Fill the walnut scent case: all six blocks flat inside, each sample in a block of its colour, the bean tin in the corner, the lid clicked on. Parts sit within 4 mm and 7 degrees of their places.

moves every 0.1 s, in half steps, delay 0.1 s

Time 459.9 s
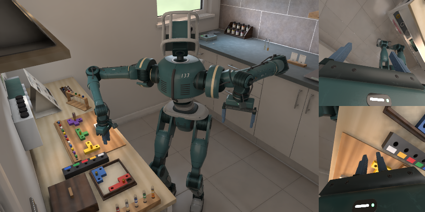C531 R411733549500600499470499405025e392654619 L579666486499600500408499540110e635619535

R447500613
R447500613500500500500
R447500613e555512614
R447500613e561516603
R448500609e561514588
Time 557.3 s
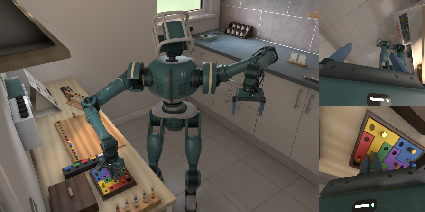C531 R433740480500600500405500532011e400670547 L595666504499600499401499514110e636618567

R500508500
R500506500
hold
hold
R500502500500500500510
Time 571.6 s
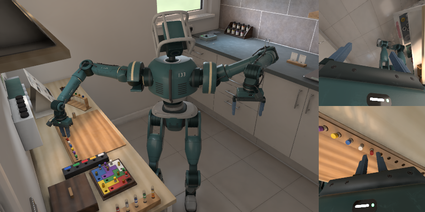C531 R345736567500600499405500531025e382647624 L595666504499600499401499514110e636618567

R500532503
R500522500
R500512500
hold
hold
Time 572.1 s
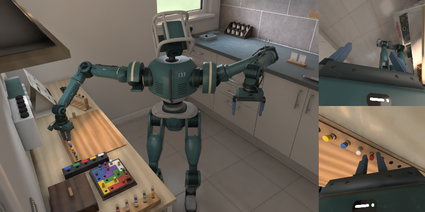C531 R345743567500600499405500531025e381648621 L595666504499600499401499514110e636618567

R500500500500500500484
hold
hold
hold
R500500500500500500496
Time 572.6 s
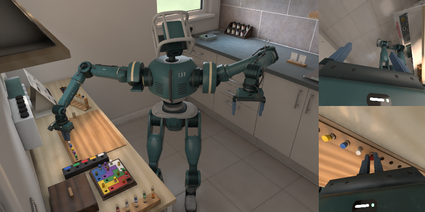C531 R345743567500600499405500531012e381648621 L595666504499600499401499514110e636618567

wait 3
R498494499
R498484499
R501464498
R504446495
R514438483e509494523
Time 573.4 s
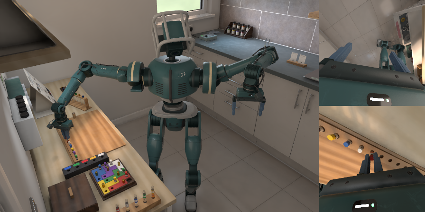C531 R345737566500600499405500531011e381647622 L595666504499600499401499514110e636618567

R529442467
R551462441
R568482422
R579496409
R583500405
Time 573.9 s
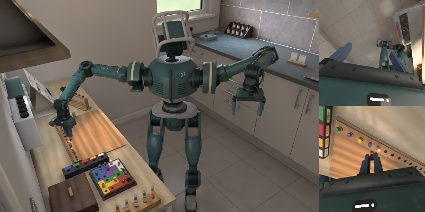C531 R357727552500600499405500531011e381647622 L595666504499600499401499514110e636618567

R584500403
R584500403
R584502406
R585502405
R583500405
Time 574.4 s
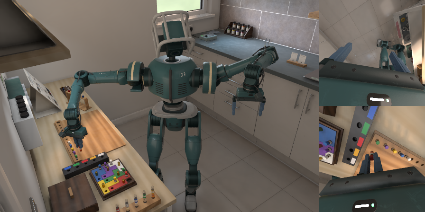C531 R380727527500600499405500531011e378655603 L595666504499600499401499514110e636618567

R582500402e510528403
R583500405
R584500403499500502500
R583502405
R584500403
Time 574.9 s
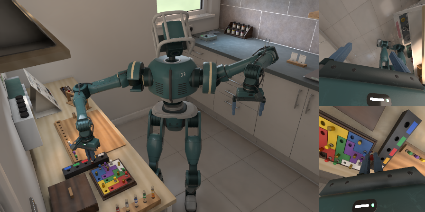C531 R403727501500600499405500532011e381664576 L595666504499600499401499514110e636618567

R584500403
R583500405
R576506412
R568514422
R550530443
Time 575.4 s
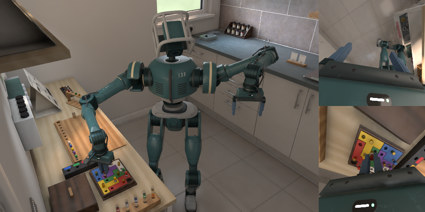C531 R424728476500600500405500532011e397668549 L595666504499600499401499514110e636618567

R527542465
R510538485
R503524497
R499512502
hold
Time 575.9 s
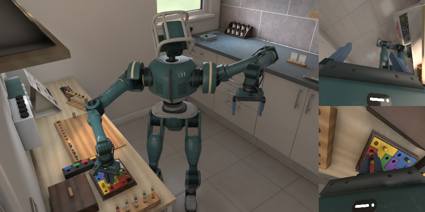C531 R430736469500600499405500532011e406672541 L595666504499600499401499514110e636618567

R500500500
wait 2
R502502501
R502506501
R502510501
R500510500
R500508500
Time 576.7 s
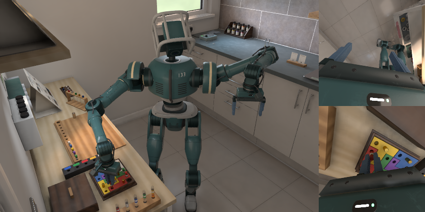C531 R430737470500600499405500532011e406673541 L595666504499600499401499514110e636618567

R500508500
R500510500
R500510500
R500510500
R500510500
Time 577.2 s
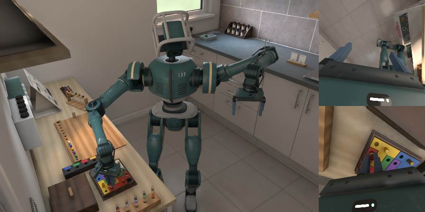C531 R430739470500600499405500532011e407674541 L595666504499600499401499514110e636618567

R500510500
R500508500
hold
hold
R500502500500498500510
